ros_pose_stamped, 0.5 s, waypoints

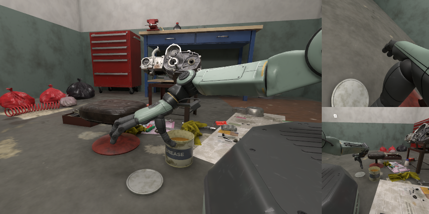R 249 471 136, -7 15 -99, -42 89 17, 115, tips 19 -44 126, 27 155 126, 5 156 127, -17 156 122. Camera -202 313 380, 95 21 -22, 22 -98 0
pose: {position: {x: 0.2487, y: 0.4710, z: 0.1358}, orientation: {x: 0.219, y: -0.972, z: -0.083, w: 0.017}}
gripper: {position: 0.1152}
thumb: {thumb_x: 0.0192, thumb_y: -0.0435, thumb_z: 0.1259}
index: {index_x: 0.0270, index_y: 0.1554, index_z: 0.1259}
middle: {middle_x: 0.0053, middle_y: 0.1559, middle_z: 0.1270}
ring: {ring_x: -0.0167, ring_y: 0.1561, ring_z: 0.1222}

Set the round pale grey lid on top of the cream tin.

pose: {position: {x: 0.2516, y: 0.4704, z: 0.0812}, orientation: {x: 0.218, y: -0.975, z: -0.043, w: -0.016}}
thumb: {thumb_x: 0.0191, thumb_y: -0.0297, thumb_z: 0.1379}
index: {index_x: 0.0269, index_y: 0.1418, index_z: 0.1382}
middle: {middle_x: 0.0054, middle_y: 0.1422, middle_z: 0.1393}
ring: {ring_x: -0.0166, ring_y: 0.1441, ring_z: 0.1332}
